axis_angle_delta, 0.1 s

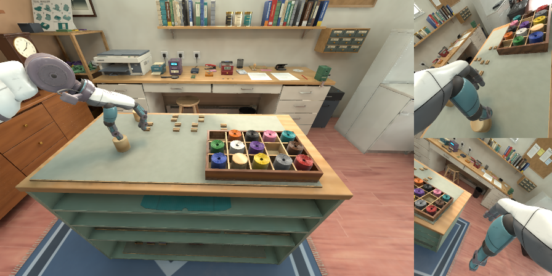R 511 -557 336, 0 0 -100, 100 0 0, 119, tips 21 -14 152, 30 130 154, 6 130 155. L 704 316 117, 2 -2 -100, -76 65 -3, 65, tips 22 -15 153, 30 -101 155, 6 -101 155. Base. Head 4 38. Camera 261 6 437, 79 6 -61, 7 -100 0

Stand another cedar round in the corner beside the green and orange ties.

right position: 0.0 0.0 0.0; rotation: -0.82 0.58 0.04 0.1; thumb: 0.0 0.0 0.0; index: 0.0 0.0 0.0
left position: 0.9 4.8 -0.7; rotation: 0.58 0.11 0.81 1.0; thumb: 0.0 0.0 0.0; index: 0.0 0.0 0.0; middle: 0.0 0.0 0.0
base: 0.0 0.0 0.0
head: -0.2 0.0
